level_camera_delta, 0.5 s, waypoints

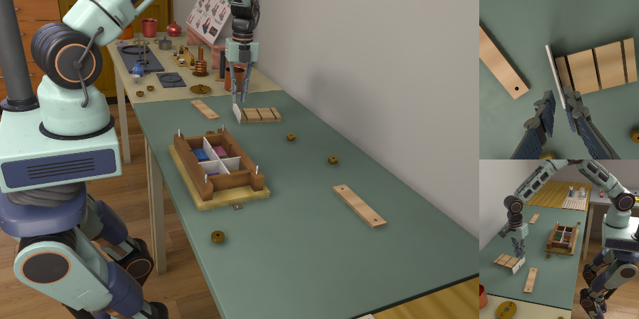R 28 482 1205, 0 100 -1, 98 0 21, 16. Base. Camera 564, 3 51 86, 100 -6 0

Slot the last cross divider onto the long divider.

R500546500501500500500
